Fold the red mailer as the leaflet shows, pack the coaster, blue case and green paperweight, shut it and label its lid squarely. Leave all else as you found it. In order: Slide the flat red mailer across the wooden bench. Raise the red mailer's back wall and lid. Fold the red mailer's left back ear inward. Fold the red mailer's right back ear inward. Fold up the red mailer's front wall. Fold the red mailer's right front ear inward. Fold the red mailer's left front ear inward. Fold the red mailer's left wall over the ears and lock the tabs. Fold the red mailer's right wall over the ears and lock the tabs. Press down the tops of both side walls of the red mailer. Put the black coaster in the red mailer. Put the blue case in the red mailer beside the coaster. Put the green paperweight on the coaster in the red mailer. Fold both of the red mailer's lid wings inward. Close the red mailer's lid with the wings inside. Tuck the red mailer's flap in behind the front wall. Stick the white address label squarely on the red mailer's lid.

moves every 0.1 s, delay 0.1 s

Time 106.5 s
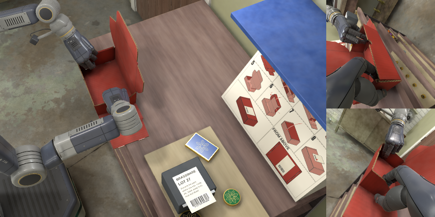C557 R459762428493597525463474589003t515539623i524557626m507557625r490543556l478542551e409737364 L436765476531592525451493587003t511467624i522450624m508448624r490456556l478458551e337734484

R501467491500501501500t500480501i500518499m500517500r500500504l501498505
R503479491502508509500t500474501i500523500m500520501r500499504l500499504
R505492491503516517500t500473500i499524500m500523500r500497505l501498504 Lt503468486
R505498490503519520500t500475500i499523500m500526500r500497504l501498503
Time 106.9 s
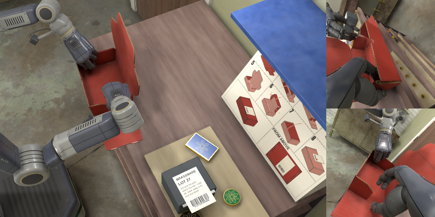C557 R461753425484594528478468592056t515511625i524583626m507580626r490541561l478540555e410737364 L436765476531592525451493587003t511467624i522451624m508448624r490456556l478458551e337734484

R505498490504520520500t501479499i499519500m499526500r500499505l501499503
R505498490504520520500t500485498r500500502
R506499491504519520500i500507498r500500502l500500501
R506502492504519520500r500500501l500500501
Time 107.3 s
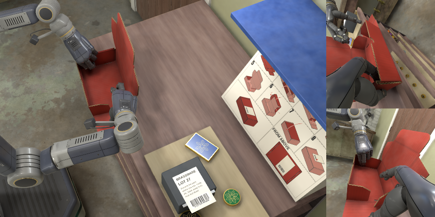C557 R463751421466584542517462591096t515489623i523602626m506606626r490540565l479539558e406738363 L436765476531592525451493587003t511467624i522451624m508448624r490456556l478458551e337734484

R505505494503520520500t500499500
R504508497503520520500
R503510500504520520500 Lm497513492
R501511502504519520500
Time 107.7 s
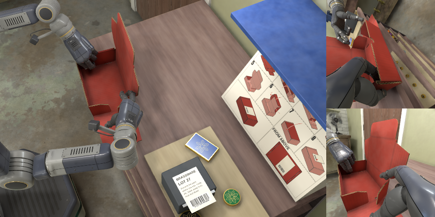C557 R465754420457569558555469578096t515488623i523601626m506606626r490540566l478538559e399740361 L436765476531592525451493587003t511467624i522451624m507448624r490456556l478458551e337734484

R500510503504519520500 Lt504467486m498515491
R500510503503520520500 Lt504470488i497513494m500517489
R500510503503520520500 Lt503475491i498511495m500514491
R500510504504520520500 Lt504472489i497513494m499514492
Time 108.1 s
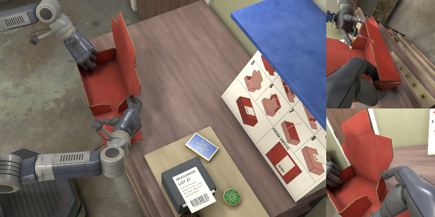C557 R465758422458552574582487556096t515488623i523601626m506606626r490540566l478539559e390742360 L436765476531592525451493587003t511468624i523451624m507449623r490456556l478458551e337734484

R500510504504518519500 Lt504468486i496514493m498513493
R500505502502511512500 Lt504466485i496514492
Lm499516490
R499500500 Lt504473490i498511495m501515491
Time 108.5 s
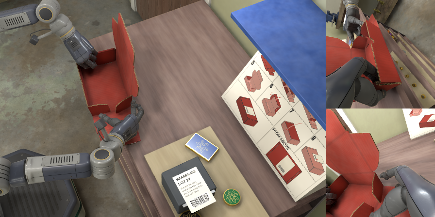C557 R465760424463542583592502540096t515488623i523601626m506606626r490540566l478539559e384742358 L436765476531592525451493587003t510468624i523452624m505448624r490456556l478458551e337734484

Li497511495
Lt505469487i496513493
Lt505466485i495515492m499516490
Rt500499500i501506498 Li497514493
Rt500493497i500513495m500504497r500500506l501500502
